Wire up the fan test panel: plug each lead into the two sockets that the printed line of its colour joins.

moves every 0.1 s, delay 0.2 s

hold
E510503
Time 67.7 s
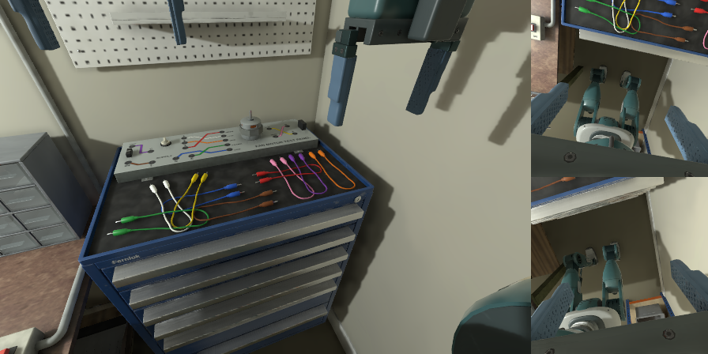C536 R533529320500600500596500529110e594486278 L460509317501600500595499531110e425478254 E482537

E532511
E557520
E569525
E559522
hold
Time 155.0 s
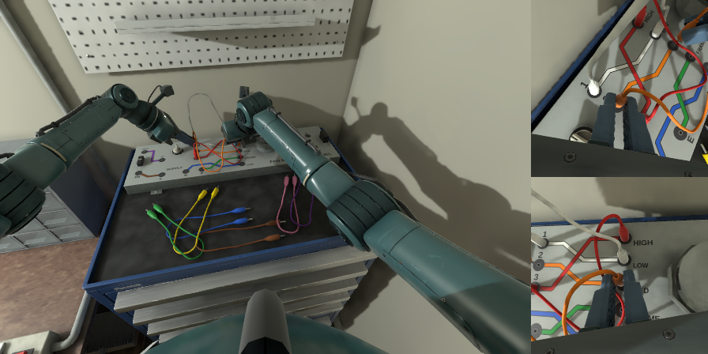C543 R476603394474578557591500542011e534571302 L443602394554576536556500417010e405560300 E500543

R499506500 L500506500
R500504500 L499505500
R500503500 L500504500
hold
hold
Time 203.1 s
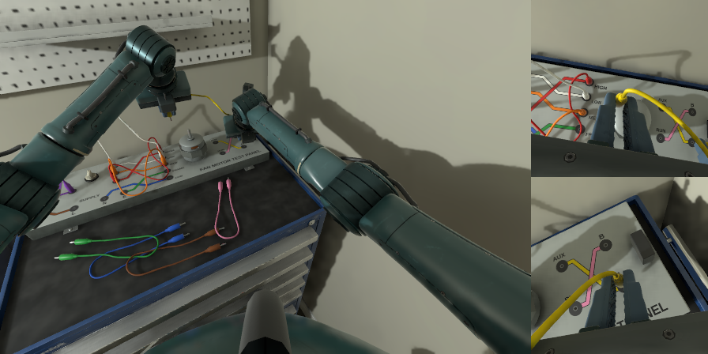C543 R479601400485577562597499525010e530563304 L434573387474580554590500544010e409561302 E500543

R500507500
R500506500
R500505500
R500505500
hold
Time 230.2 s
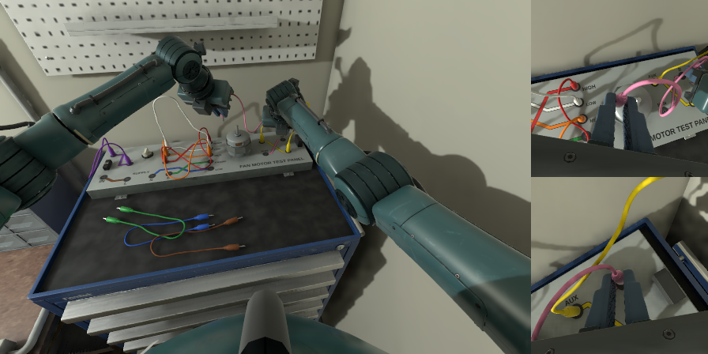C543 R511601409510579561599499485011e535560306 L468575392517578560597499475010e411552304 E500543

R500502500
R499503500
R499505499
R500506499
R500507500
R500505501
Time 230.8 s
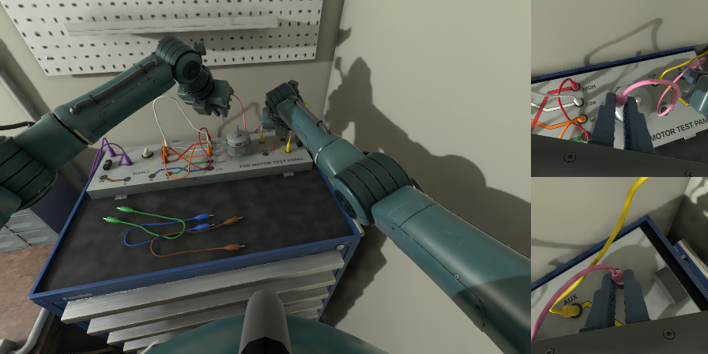C543 R511604409510579561599499485011e535561306 L468575392517578560597499475010e411552304 E500543

R500504500
hold
hold
R500503500
hold
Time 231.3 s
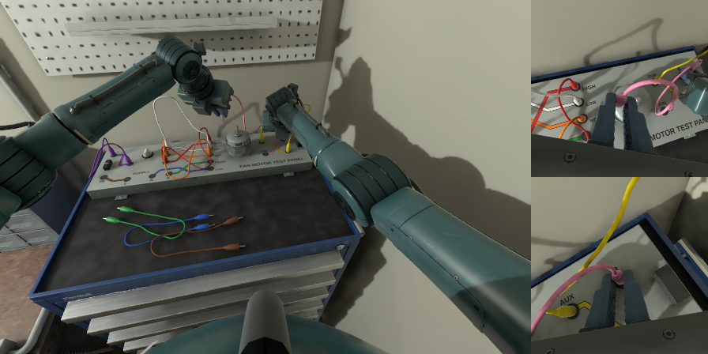C543 R511605409510578561599499485011e534561306 L468575392517578560597499475010e411552305 E500543

hold
R500507500
R500511500
R499515500498500501500
R499517500497500501500
R500519498
R500520498496499501500
R500518498496499501500
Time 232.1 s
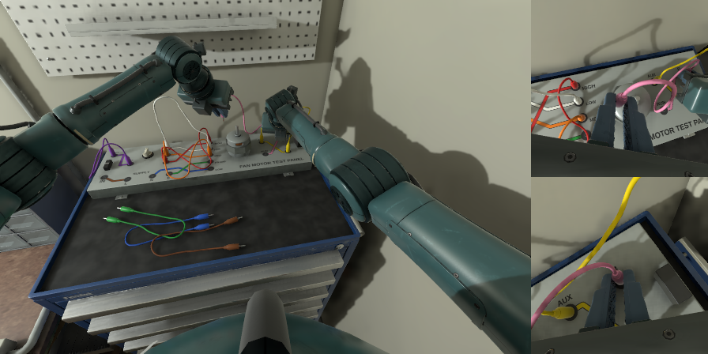C543 R511606410510578562599499485011e532557307 L468575392517578560597499475010e411552306 E500543

R499514498497500501500
R499508499498500501500
R500503499500499501500
R500501499
hold
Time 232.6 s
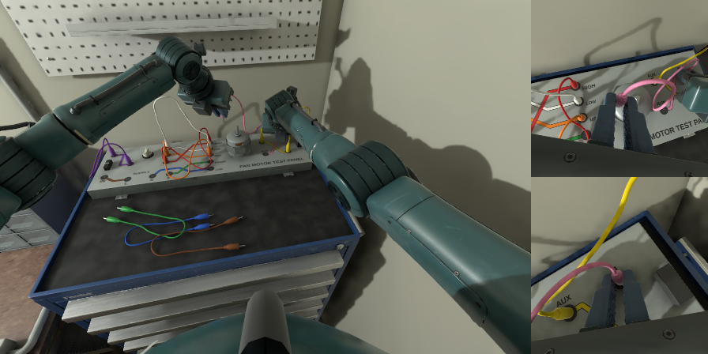C543 R511606410510579561599498485010e534560306 L468575392517578560597499475010e410552305 E500543

R499501499
hold
hold
R499504499500500500500
R499507498501500500500
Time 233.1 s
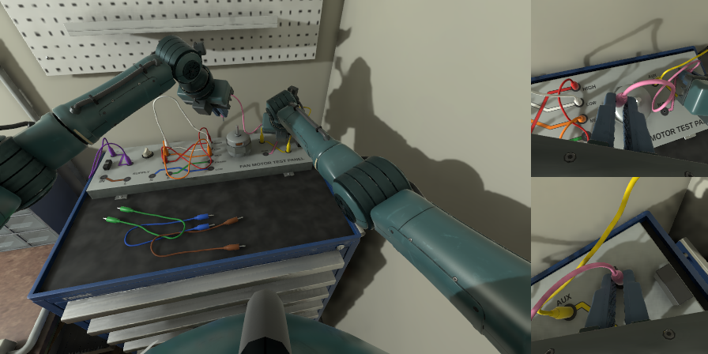C543 R511606409510578562599499486010e535562306 L468575392517578560597499475010e411552304 E500543

R499512498500500500500
R499517498498500501500
R500519498496500501500
R500520498
R500514498
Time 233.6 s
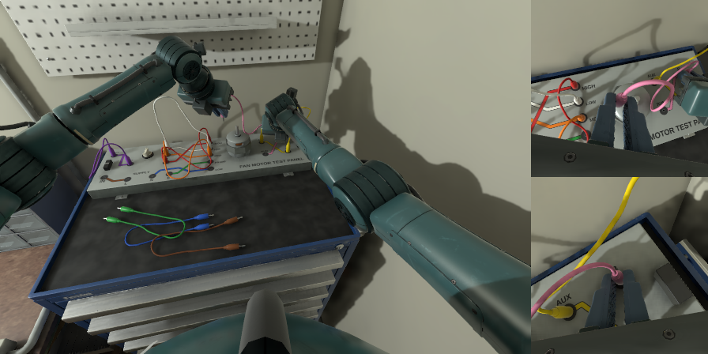C543 R511607410510576564599499486010e534563306 L468575392517578560597499475010e411552305 E500543

R500509498498500501500
R500503499499500500500
R500498499500500500500
R499497499
hold
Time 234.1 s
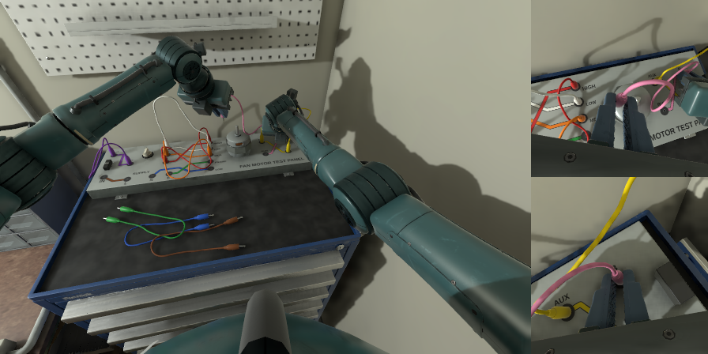C543 R511608409510577563599499486010e535564305 L468575392517578560597499475010e411552304 E500543

hold
R499497499500500500512
hold
hold
hold
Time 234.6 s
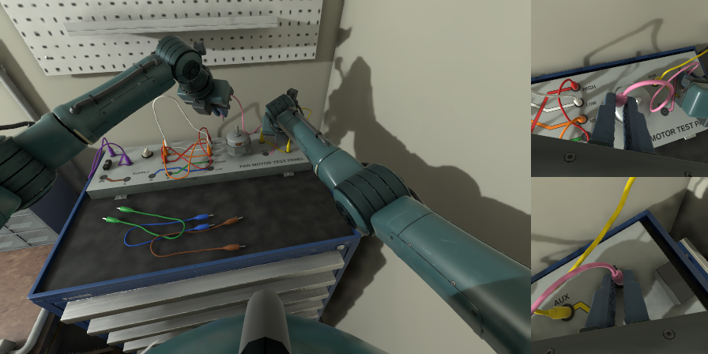C543 R511607409510577564599499486021e536565305 L468575392517578560597499475010e411552304 E500543

R501498499
R500493495
R499486490
R498478484
R500471482500501500500 L501501500
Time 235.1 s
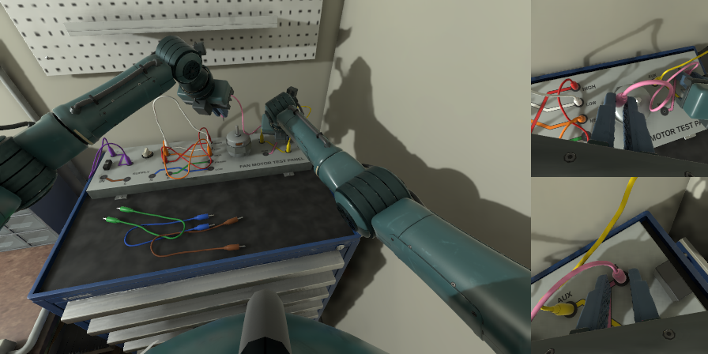C543 R511604407510577563599499486022e538568304 L468575392517578560597499475010e411552304 E500543

R505467484500503500500 L504502499
R513462491499506500500 L509504498
R524457499498510501500e508479510 L513507497
R531454505498512501500 L519511496
R533456507499513500500 L527514495500501500500
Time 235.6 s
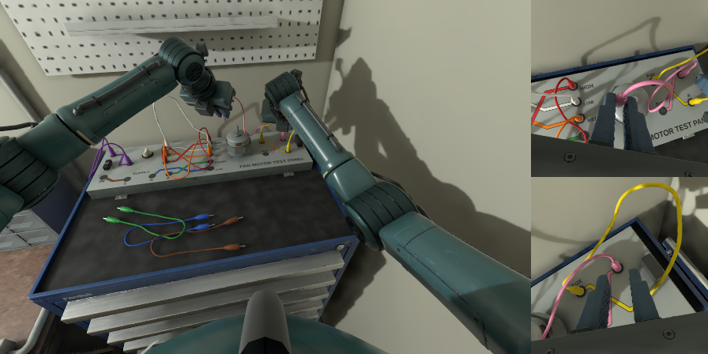C543 R514588401514577562598499480022e542568305 L471576391517578560597499475010e412553305 E500543

R530459507499512500500 L536518493
R528464507499511500500 L543523492
R523470506500509500500 L544527494501501500500
R518477504500507500500 L537528500
R511485502500505500500 L525527504e522507502
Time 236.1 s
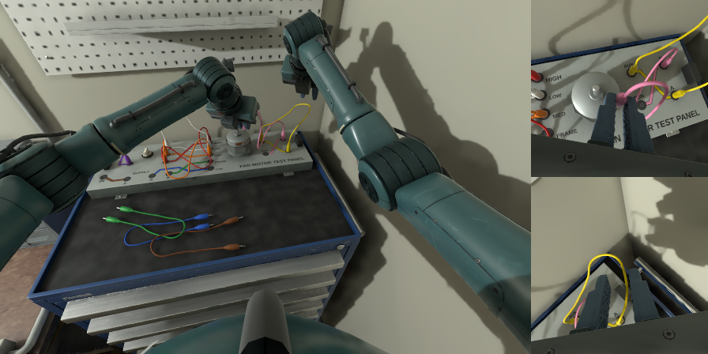C543 R530566404526578556591499459022e544551310 L488586388517578560596499474010e424558307 E500543

R505493501 L513525506
L505521505
R500500501 L501515503
L500508501
hold
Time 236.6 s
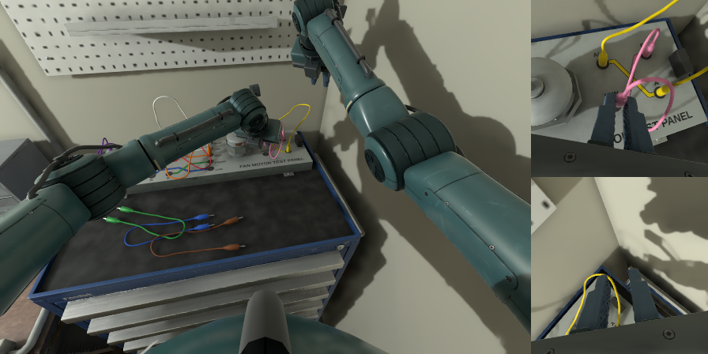C543 R534561405529578555589499454022e544547310 L497599390518578560596499473010e431562307 E500543

hold
hold
L499501500
L499502500
L500504500
L500505500
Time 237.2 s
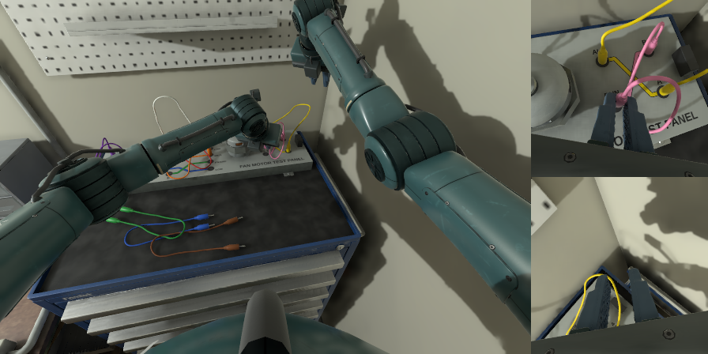C543 R534561405529578555589499454022e543547310 L497600390518578560596499473010e431563307 E500543

L500507500
L500507500
L500506500
L500504500
hold
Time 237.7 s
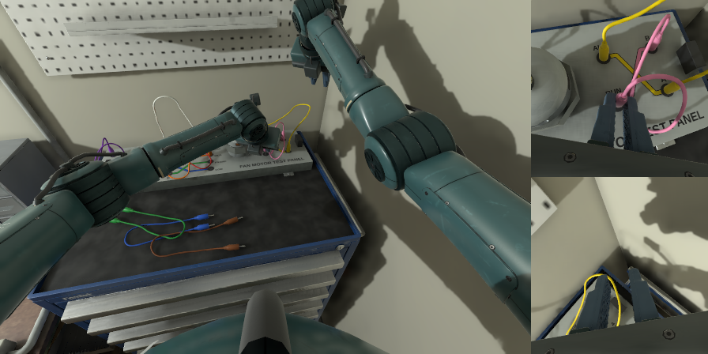C543 R534561405529578555589499454022e543547310 L497604390518578561596499473010e431564307 E500543

L500503500
hold
hold
L500506499499500500500
L500510499498500500500
L500514499497500501500
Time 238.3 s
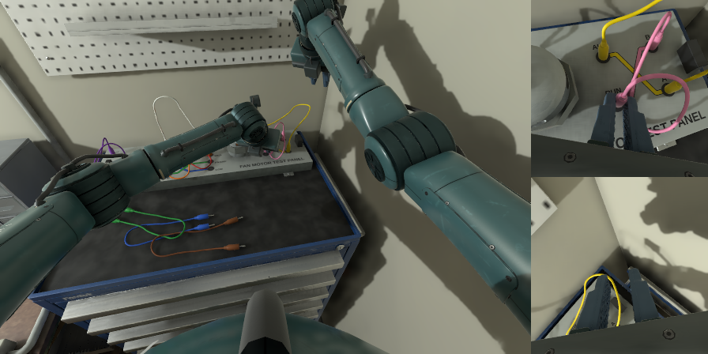C543 R534561405529578555589499454022e544547310 L497605390518577561596499473010e432565307 E500543

L500517499
L499519499496500501500
L499518499
L500513499
L500510499497500501500
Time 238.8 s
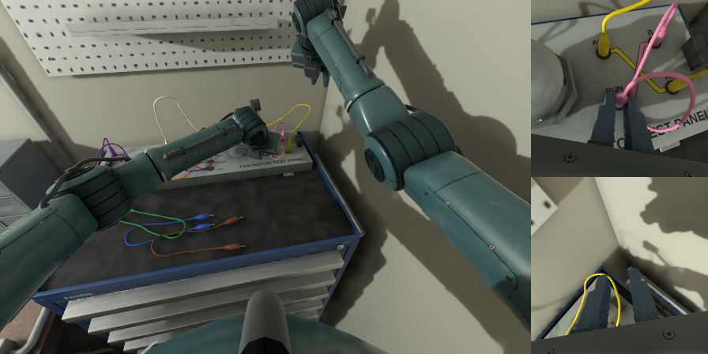C543 R534561405529578555589499454022e544547311 L497606391518578560596499473010e432566307 E500543

L500505499498500501500
L500500499499500500500
L500498500500500500500
hold
hold
hold
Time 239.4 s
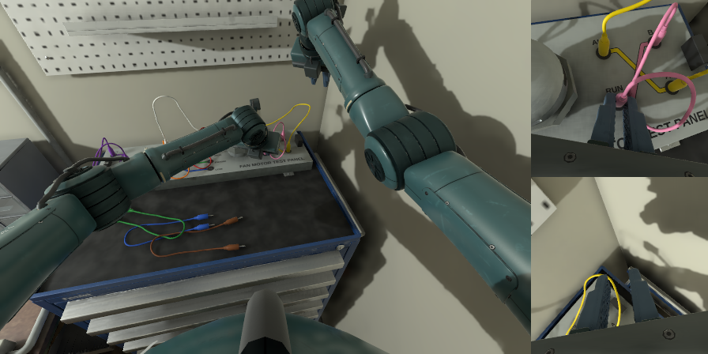C543 R534561405529578555589499454022e544547310 L497606390518578560596499473010e432566306 E500543

R500500500500500500518 L500498500500500500512
hold
hold
hold
L500500499
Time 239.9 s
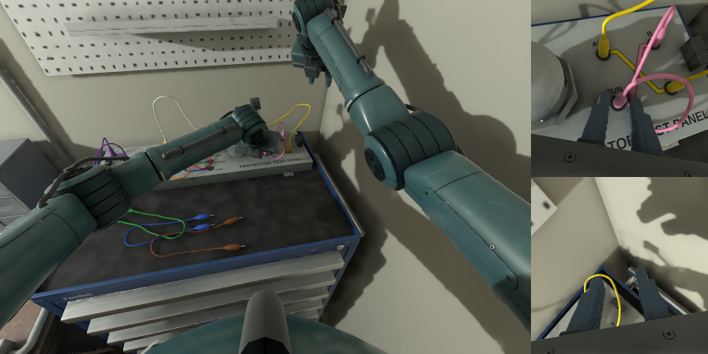C543 R534561405529578555589499454040e543547310 L497606390518578560596499473022e432566307 E500543

R498499499 L499496496
R496498497 L498491493
R494496496 L496483488
R491495494 L493477483500501501500e481490500
R486495488499497501500 L486477478500503506500
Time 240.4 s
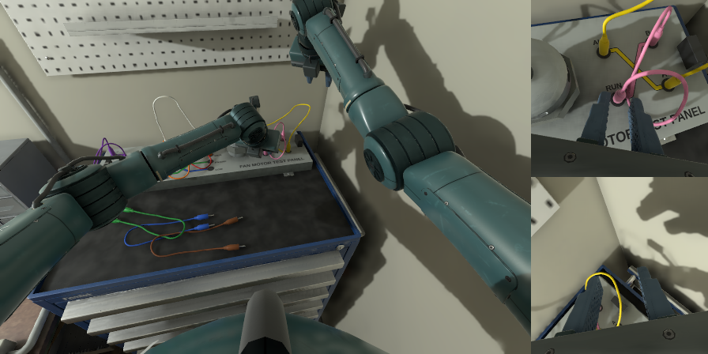C543 R532560404529578555589499454040e543547310 L496600386518578560596499473022e429565306 E500543

R479496480499492502500 L478481475499507514500
R472498470498486503500 L466488472497513524500
R466500461498480505500 L455494470496518532500
R462501456499477506500 L447499468494521537500
R461501453500476506500 L444501467492522539500
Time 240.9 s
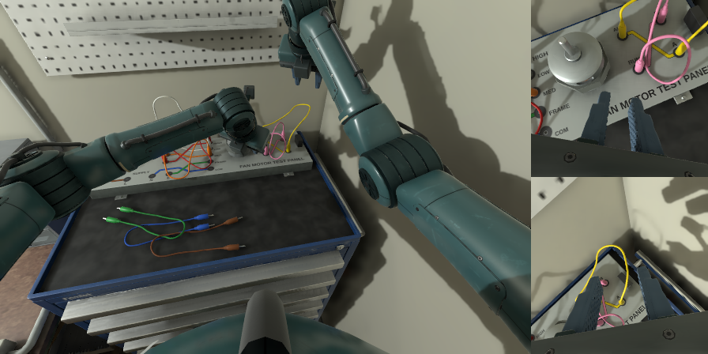C543 R520558392515581557596503472040e544558308 L482593374503582556586527457022e416557305 E500543

R461503452501475505500e501532488 L443503467488523539500e475477494
R463506452502475504500 L443504468485523538500
R467511451503475503500 L443508469482522537500
R470516451504476502500 L444513470479521535500
R472520450505476501500 L444515471476520534500
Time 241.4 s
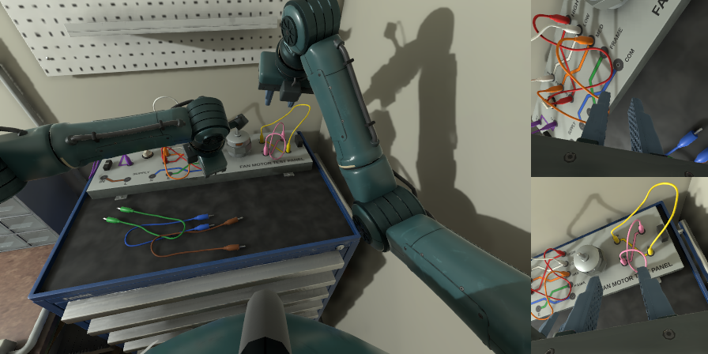C543 R499561364478578559597512520040e544577302 L450596355463582543524553419022e403547302 E500543

R473521450506476501500 L444515471474519533500
R475520451507477501500 L447514472474517530500e489484494
R478518456507480501500 L452513474475515526500e495472497
R483515466506485501500 L462510481479511520500e499478499
R488510477504490501500 L475506487485507513500
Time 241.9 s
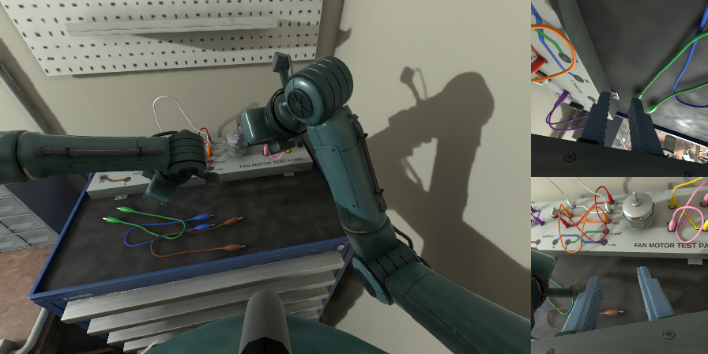C543 R487572340454570555582509557040e547595289 L423604341433569526475511404022e396540298 E500543

R494505489502494500500 L488504494493503506500
R498501497 L496501498498501502500
hold
L501500500
hold
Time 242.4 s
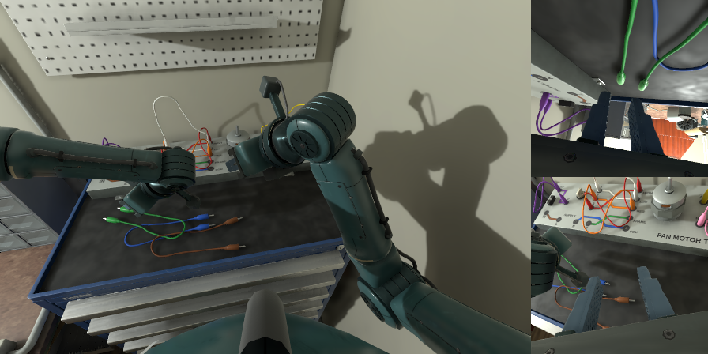C543 R484573336450568553577507563040e548598286 L418604338428566522470500405022e396537297 E500543

hold
L497502501
L493506503
L486511505
L482515506
L481517506
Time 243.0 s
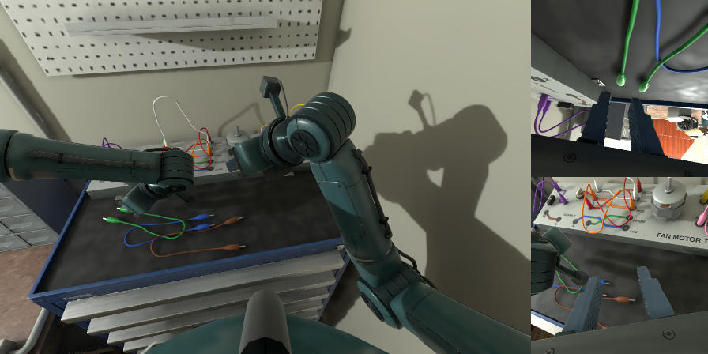C543 R484573336450568553577507563040e548598286 L414608340428566522470500404022e395538297 E500543

L483516505
L489513503
L493511502
L497508501
L498505501
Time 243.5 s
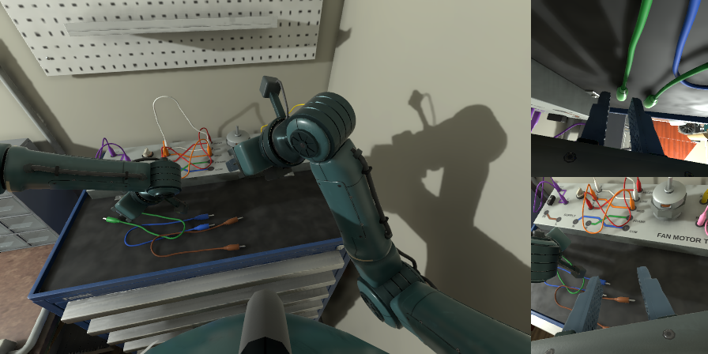C543 R484573336450568553577507563040e548598286 L408615342428566522470500404022e392541295 E500543

hold
hold
L500501500500500500478
hold
hold
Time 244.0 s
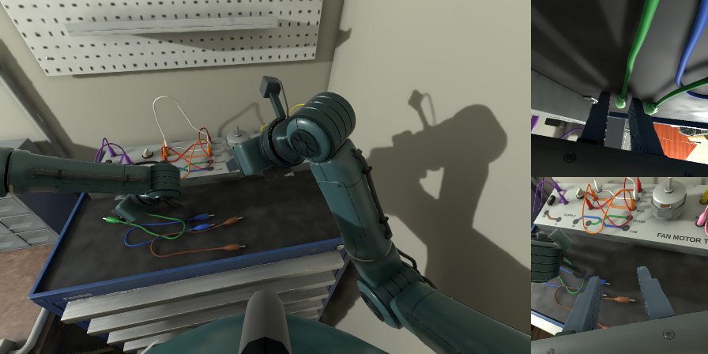C543 R484573336450568553577507563040e548598286 L408616342428566523470500405014e392542295 E500543

hold
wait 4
L500496499
L501490499
L503479500502499498500
R499500499 L505471500504498496500
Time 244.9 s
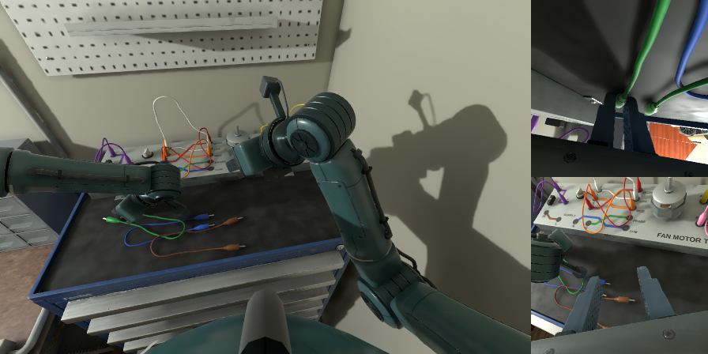C543 R484573336450569553577507563040e548598286 L408615342428566522470500405011e392541294 E500543

R498501499 L509465501508497492500e489481490
R497501498 L512461502513496488500
R496502498500499499500 L515458503516494484500
R496502497 L516457502517493481500
R496502497499499499500 L516456503517493480500
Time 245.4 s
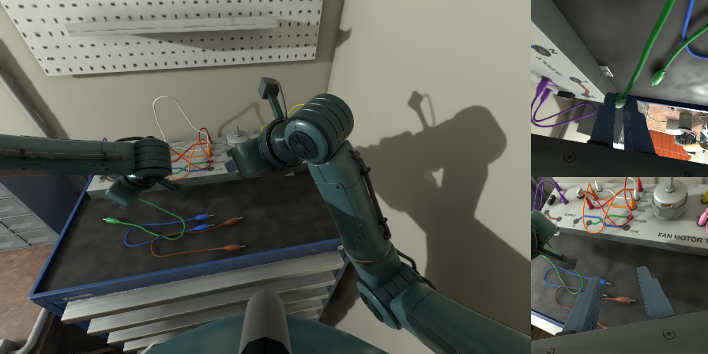C543 R484573335450568553577507563040e548598285 L412598342437572529476518405011e385533288 E500543

R496501497499499499500 L516456503517493480500
R495501498 L517456503516493480500e487488482
R495502498500499499500 L517456503515493479500
R494502496500499498500 L517455503515492478500
R492503495499499498500 L517455503515492477500
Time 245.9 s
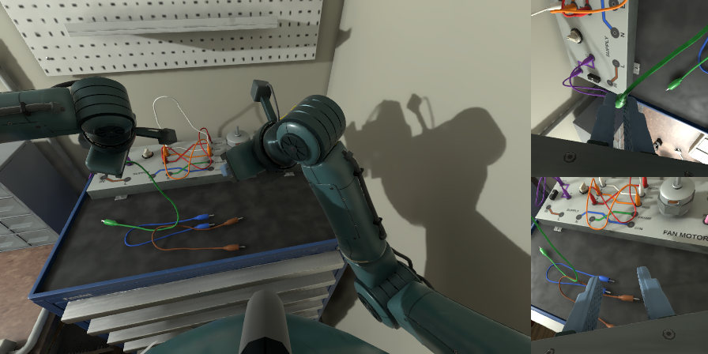C543 R481574334451570552576506564040e547598286 L421574344460579546501551414011e378527279 E500543

R489504494499498498500 L517455502514492476500
R487505492499497497500 L518455502513492475500
R486506491499497496500 L519455502513492474500e495493489
R485506491499497496500 L518454502512493474500e496493490
R485506491499496497500 L518453501512493474500e496494491
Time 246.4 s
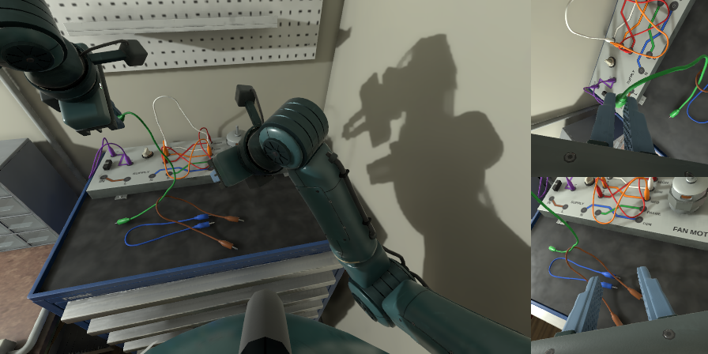C543 R476576330452573549574503567040e543597286 L430550345487577562539562432011e375524272 E500543

R485505491499496497500e497494505 L518454501511493474500
R485505491498497497500e501491509 L517456501509494474500
R487505492498497497500e499492508 L515459501508495475500
R490504494499498498500 L512468501506497481500
R493503495500498499500 L508479500504498487500
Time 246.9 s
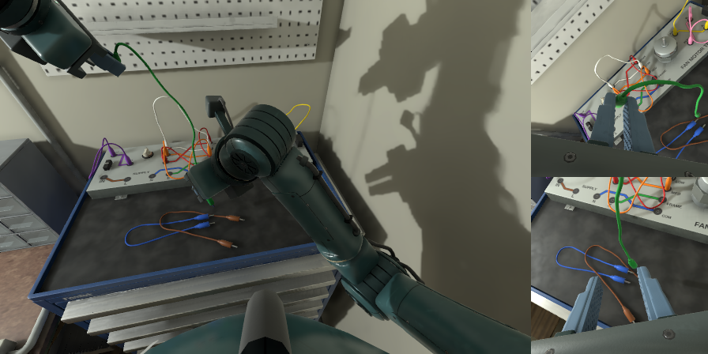C543 R468579326454577545570500571040e541594289 L440526345512564576573546450011e373522269 E500543

R497501498500499499500 L504489500
hold
R500500500 L500500500500500500500
L500501500
hold
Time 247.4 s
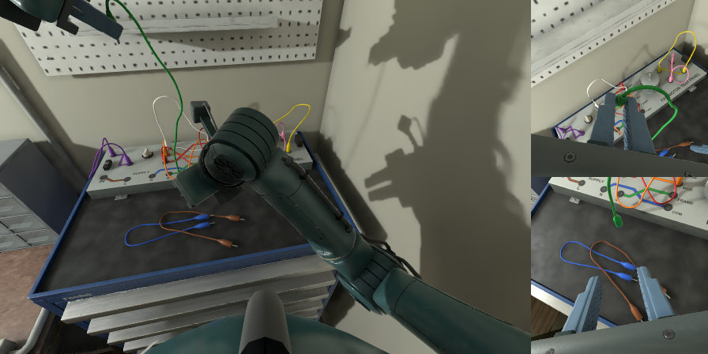C543 R466580324455578543569499573040e540593289 L443518345520558579581536454011e374521269 E500543

hold
hold
hold
hold
hold
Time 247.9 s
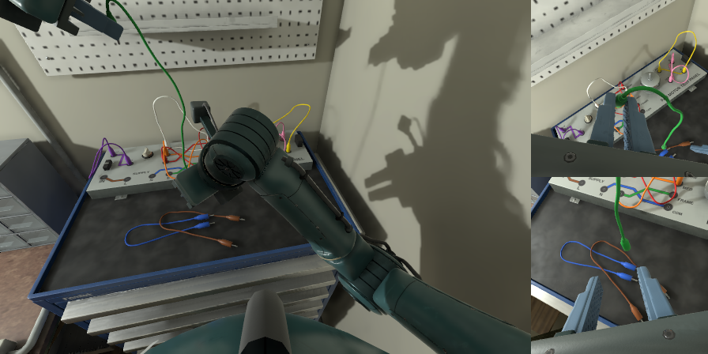C543 R466580324455578543569499573040e540593289 L443518345520558579581536454011e374521269 E500543

hold
hold
hold
hold
hold
